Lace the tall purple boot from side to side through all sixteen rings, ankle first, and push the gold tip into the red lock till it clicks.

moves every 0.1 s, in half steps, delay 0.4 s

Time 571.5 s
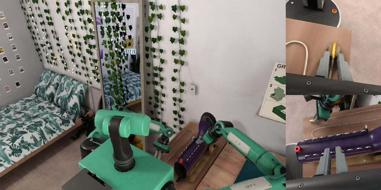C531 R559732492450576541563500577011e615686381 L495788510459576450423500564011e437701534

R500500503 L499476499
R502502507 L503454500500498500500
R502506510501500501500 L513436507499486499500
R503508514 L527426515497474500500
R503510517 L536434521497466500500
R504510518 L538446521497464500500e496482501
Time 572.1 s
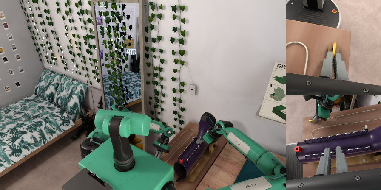C531 R559732492450576541563500577011e614686381 L495785510459576450423500564006e435698534

R503510517501500501500 L537454519497464500500e499486501
R503508517 L540456519496464499500e499490501
R504508516501502501500 L540458519496464499500
R506506517 L540460519497464500500
R503508517501500501500 L538462518497462500500
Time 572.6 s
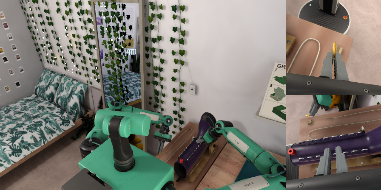C531 R561735497449576541563500578011e613689385 L503769515474575439409501541006e432692535

R503510517 L538462518496462499500
R504510516501500501500 L540464519496464499500
R506508517 L541468518497464500500
R504508518503502500500 L543468516497464500500
R503508517 L541470515497464500500e500492500
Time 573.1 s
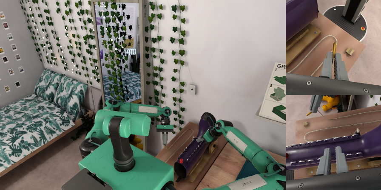C531 R562738502448575542564501577011e612692389 L514758521497573432400503508006e429690536

R504510516501500501500 L544474515497462500500e503488500
R504508516 L547478512499462499500
R504510516501500501500 L548484511497464497500
R506508517 L550486509496464499500
R506508517 L554494505497464500500
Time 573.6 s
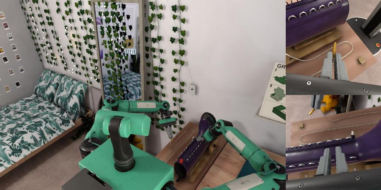C531 R563741507448574543564500577011e610694393 L526750526520570432403503474006e428688536

R503508517501500501500 L557502502497464500500
R503510517 L559510499497462500500
R504508516501502501500 L558514498499464499500
R504504513 L548512497499470499500
R502502507 L535506498499478499500
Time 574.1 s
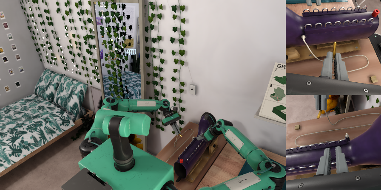C531 R565744512447573544564500577011e608697397 L540747529543568440418502443006e429688536

R500502503 L518502498
R500500500
L499498499500500500500
hold
hold
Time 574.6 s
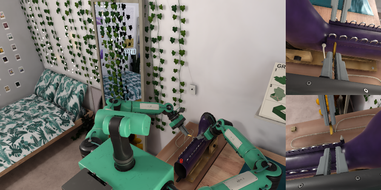C531 R566746516447572545564500576011e607698399 L552750529557566452436500424006e433689535

R499500499499500496500 L501502496
R499502501496500493500 L506506494
R497504503491500489500 L510508490499500499500e517504497
R497506503489500486500 L515506487
R497508503487500485500 L518502484
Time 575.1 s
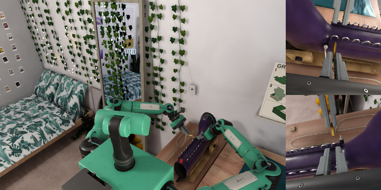C531 R566746516447572545565500576011e607698400 L553750529558566452436500423006e433689535

R499510504487500485500 L518500481
R494512506491500489500 L517496483
R493512504496500493500 L517494483
R494510503 L514494486
R496506501 L511494489
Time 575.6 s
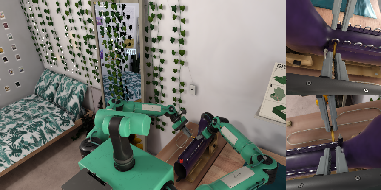C531 R566749518457583536564500576011e604692406 L557752526558566452436500423006e437690535

L504496493
hold
hold
hold
R500498497500500500489
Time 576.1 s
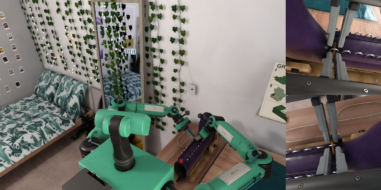C531 R565751519459585535564500576011e603692409 L560751524558566452436500423006e440689534

hold
hold
hold
L500498497500500500510
L500498497500500500505
L499496499
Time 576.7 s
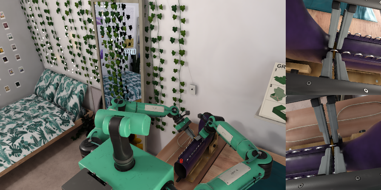C531 R565751519459585535564500576006e603692409 L560751523558566452436500423006e440689534

R504496493 L499490499504500504500
R511494489 L499482499509498508500
R515494484 L506474491509500508500
R515494484501500501500 L513472484507500507500
R513490487504500507500 L518480481507500510500
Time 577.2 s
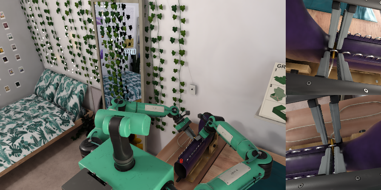C531 R565751519459585535564500576006e603692408 L560751524558566452436500423016e440688534

R511486489510500513500 L520490483509500511500
R507486490513500515500 L518500484507500507500
R504486493511500514500 L511508489504500504500
R500492497507500507500 L504506493
hold
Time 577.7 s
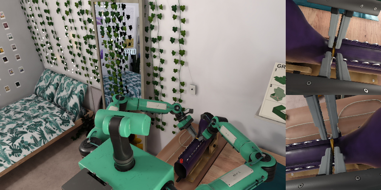C531 R569750516457583536564500576006e606694403 L563746521552574457436500423011e447679533

hold
hold
L499496499500500500489
R500498497
L499498499
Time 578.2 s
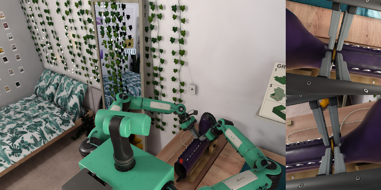C531 R569748515451576542564500576006e607697400 L566747519550576459436500423011e449679532

hold
R499498499500500500510
R499498499500500500507
hold
hold
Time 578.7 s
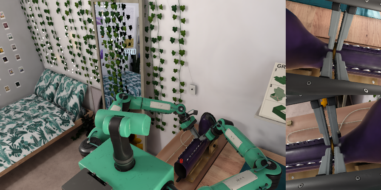C531 R570748515451576542564500576006e607697399 L566747519550576459436500423006e449679532

R500498497501500501500 L500498497501500501500
R503492494507500510500 L500500497510500510500
R508486491514500517500 L501504496517500520500
R514490486519500521500e508540466 L503506494520500525500e556452474
R518500481520500522500e507546462 L501506496520500525500
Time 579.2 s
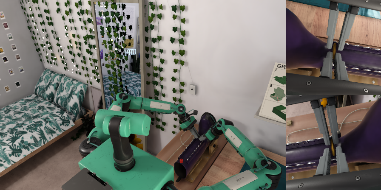C531 R570748515450576542564500577013e607697399 L566747519549577459436500423006e450678532

R520510480517500520500 L499504499516500518500
R517514483511500514500 L499502499510500510500
R510518490503500506500 L501502496501500499500
R504518496496500496500 L506502491494500492500
R497514500493500490500 L508504489491500489500
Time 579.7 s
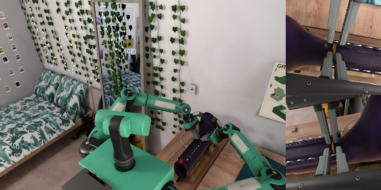C531 R573747512439561551564500576013e609707390 L567749518534589471436500423006e460667526

R493508502491500489500 L513502487491500489500
R494506500491500489500 L514502486491500492500
R496502501491500489500 L511502489493500493500
L506500491
hold
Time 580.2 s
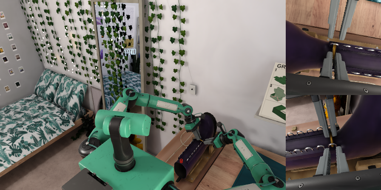C531 R575752510440562550564500577013e609708390 L569750516538587469436501423006e460671527

hold
hold
R499498499500500500487
hold
hold
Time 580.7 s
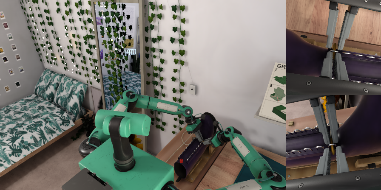C531 R575753510443567548564500577013e609705391 L571750515541585466436500423006e460673527

hold
L499498499499500499510
L499498499499500499505
hold
hold
R500498497
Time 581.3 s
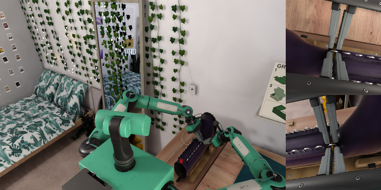C531 R575753510443567548564500577006e609705391 L571751515541585466436500423006e460673527

R507498490 L496494499
R515500484 L496490499
R525500474 L497484500
R534498466499502501500 L497482500
R526490459496506504500 L497480500
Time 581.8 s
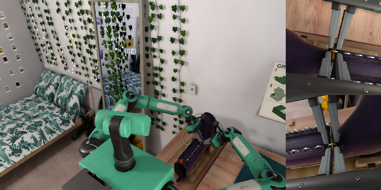C531 R576753510443567548564500577006e609705391 L571750515541584466436500423011e460673527

R511480457490510507500 L497480497
R491470463487514510500 L496480496
R477464469486516511500 L496482493500500497508
R470460474485518513500 L496486487499500496500
R470464476482522516500 L496492484496500496500
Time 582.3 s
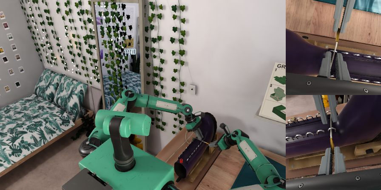C531 R582751501443567548568505573006e613704382 L570746515541585466436500423011e459671528

R480476486465540530500e504474496 L496496482496500496500
R491492494448560545500e503470503 L497500480496500496500
R497498500438570552500e502470507 L498502482496500493500
R499498499437572553500 L498504482496500493500
R497496500438572552500 L498502482496500496500
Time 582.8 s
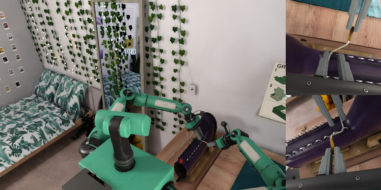C531 R576743494443566548580530553006e615697375 L570743512544582464436500423019e457670528

R499498499438574552500 L495502479496500496500
R499498499436574552500 L497504480496500496500
R499498499437572553500e496464516 L498504482496500496500e501512501
R497498500437572553500 L498504482497500494500e501510501
R497498500437572553500 L497504480497500494500e501512501
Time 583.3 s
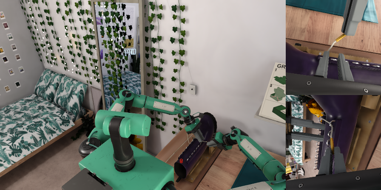C531 R576743494443566549559574469006e615689376 L570745507547579461436500423019e455673529

R499498499437570550500 L496504482496500496500
R499498499437572550500 L498502482496500496500
R499496499436572552500 L507500482
R496498499441568549500 L515500481
R499498499464542532500 L518500481
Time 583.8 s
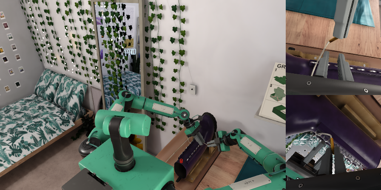C531 R576743494443566549483549414006e615679379 L570746502551575458436500423019e454675530

L518498481
R499498499499502501500 L515498484
L511498489
hold
hold
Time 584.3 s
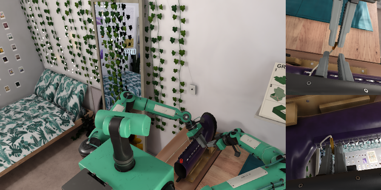C531 R576743494442566548436500423006e613672382 L574747497551574457436500423019e458675529

hold
hold
hold
L496498499
hold
hold
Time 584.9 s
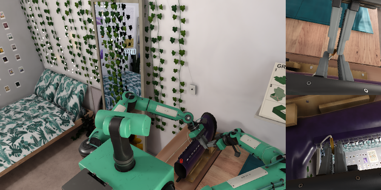C531 R576743494443566549436500424006e613671382 L575747496551574457436500423019e459676528

hold
L501494499
L504492496500500500481
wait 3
R497498500500500500513
hold
hold
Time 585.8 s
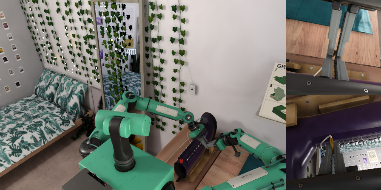C531 R576743494443566548436500423006e613671381 L576746496551575457436500423006e460675528

hold
R499500499
R507510490504496496500
R518524481507490490500 L497498500500498500500
R525530477508488489500 L499498499492488506500
R525528480513482487500 L499496499483474514500
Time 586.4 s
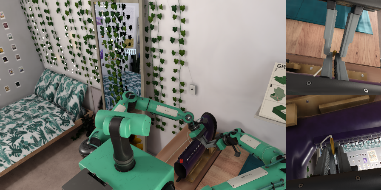C531 R576743494443566548436501423019e613672382 L576746496551574457436500423006e460675528

R513516487532462473500 L499498499466452529500
R503506494550440457500 L499496499452430540500e514468489
R499498499560430450500 L497498500447420546500
R496498499562426448500 L496498499445418547500
R496498499562426448500 L496498499445420547500
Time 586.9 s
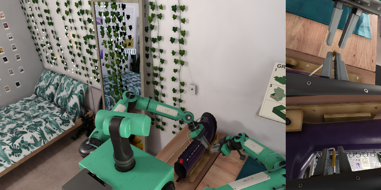C531 R582750490443567548452521414019e615678377 L576746496551574457454482413006e461673527

R497498500563426447500e500534497 L499496499445420547500e524464478
R497498500563426447500 L497498500445418547500
R496498499562426448500 L497498500445418547500
R497498500563426450500 L497498500444418549500
R497498500563426450500 L499498499444420549500
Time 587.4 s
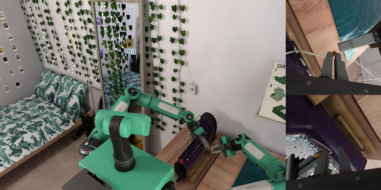C531 R582750490444568548532571437019e616688374 L576746496552574457537436433006e465662523

R499498499562426448500e497528500 L499498499445420547500e518486484
R499498499562426448500 L496498499445420547500e508496494
R497496500564426448500 L494498500445418547500e500506503
R494498500559432451500 L497496500448424545500e500508503
R492494503541452467500 L500492497462444533500e503506500
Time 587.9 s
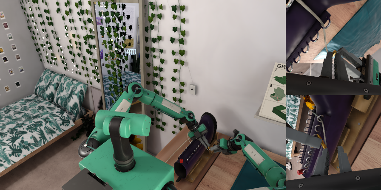C531 R582750490443568547581555519019e616696372 L576746496552574457585450516006e470654517

R489490509520476483500 L501486496479468519500e506500497
R485490510511488491500 L501486496487484510500
R483490512508490494500 L500488497492490506500
R486492509506492494500
R489494506504496496500
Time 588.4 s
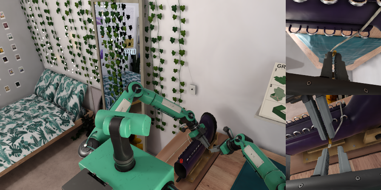C531 R581749491444567548569507572019e615701372 L577745495552574458567495574006e470653517

R493496502503498497500
hold
hold
R497496500
R494494500500500500481
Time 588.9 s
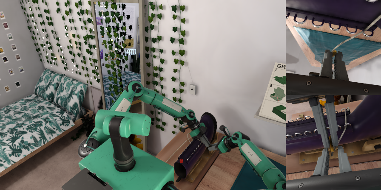C531 R578748493444567548564500576019e615701374 L577744495552574457564500577006e470652516

hold
hold
hold
L499498499500500500510
L499498499500500500507
L497498500
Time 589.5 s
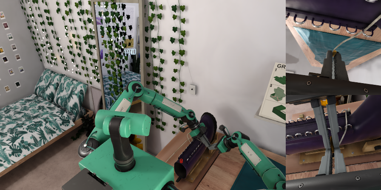C531 R578747493444567548564500577006e615701374 L577743495552574457564500577006e470652517

L490492504506504497500
L485486510508512494500
R497502503 L473488527514518494500e478504514
R496506507 L462496541520522497500e469514523
R494510511 L458502549523524500500e466520526
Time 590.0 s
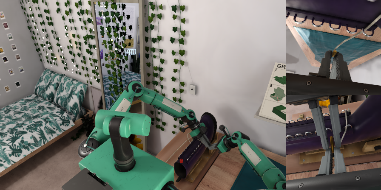C531 R578747493444567548564499577006e615701374 L577743495552574457564499577013e470651517

R494512511 L458506551524522501500e468522524
R496514513 L458506551524520501500e468524524
R496514513501500501500 L461506546524526498500e473520519
R495512514 L475502529531550485500e482524516
R495512514 L489500509539576471500
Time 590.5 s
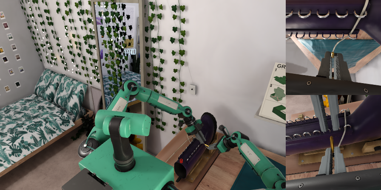C531 R578749495444567548564500577006e614702376 L569742505546580461577486562013e461653522

R495512514 L497498500543590464500
R490512513 L499498499542592463500
R487506513 L499498499542592463500
R485498513 L499498499543592461500
R482494513 L499498499543592461500
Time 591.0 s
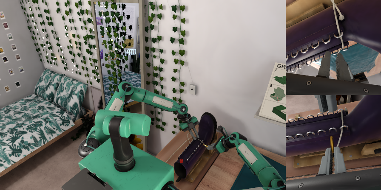C531 R577753499443567548564500577006e613705380 L562744513541585467591461514013e454660527

R482494513 L499498499542592463500
R482496513 L499498499542592463500e496538507
R482496513 L499498499543592461500
R485494510 L499498499543594461500
R489494506 L500500497541588464500
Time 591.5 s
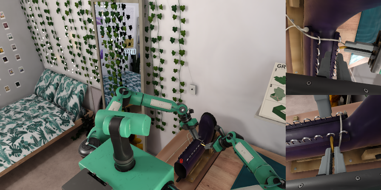C531 R574754502443567548564500577006e611705384 L563744513541585467547449428013e451671531

L501506496531564474500
L504512493520540483500e510520498
R499498499 L507514490513528487500e511514497
L507516490511526489500
L507518490511524491500
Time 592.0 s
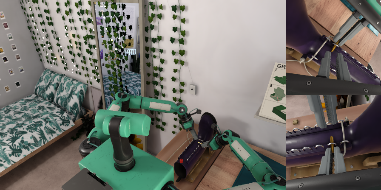C531 R570754505443567548564500577006e611705387 L563744512541585467458485410013e449679532

L508518491510520493500
L507514493506510494500
L504510493
L500504494500500500500
hold
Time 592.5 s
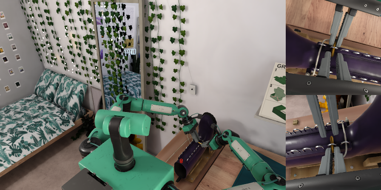C531 R570754505443567548564500577006e611705387 L565749510541585466438498421013e452683531

hold
L499498499500500500487
hold
hold
hold
R499498499500500500510
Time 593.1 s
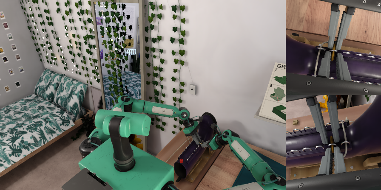C531 R570754505443567548564500577006e611705387 L566751510541585466436500423013e452684531

R499498499500500500507
hold
hold
R499490499499502499500 L494496503
R500476497497502494500 L490496507
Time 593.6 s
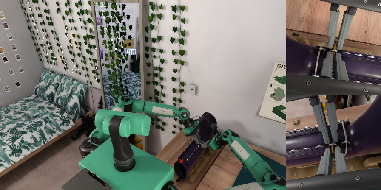C531 R570754505443567548564500577013e611705387 L566751510541585466436500423006e453684531

R497468500494500492500 L485496510
R489468506494500492500 L480496512
R480474514491500492500 L482492513499500496500
R478484517490500490500 L485486510493500490500
R479496516493500490500 L487484507489500486500
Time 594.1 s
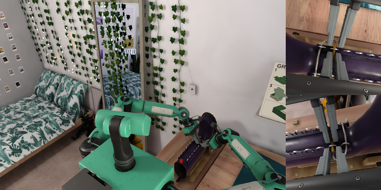C531 R570750505445570547565499576013e611701388 L565751511541585466436500423006e451684532

R485510510496500493500 L492486503487500485500
R490512504 L496488501489500489500
hold
hold
hold
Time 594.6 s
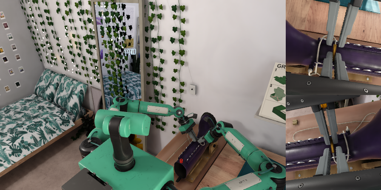C531 R566748509451576542565500576013e609696395 L561748514548578461436501423006e443688534

hold
hold
hold
L499498496
R499498499
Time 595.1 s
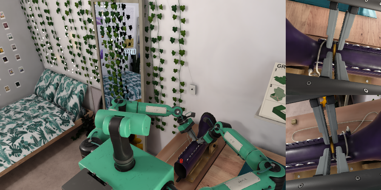C531 R565748510451577542565500576013e609696396 L561747514550576459436500423006e442689534

hold
hold
R499498499500500500487
hold
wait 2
L499498496500500500510
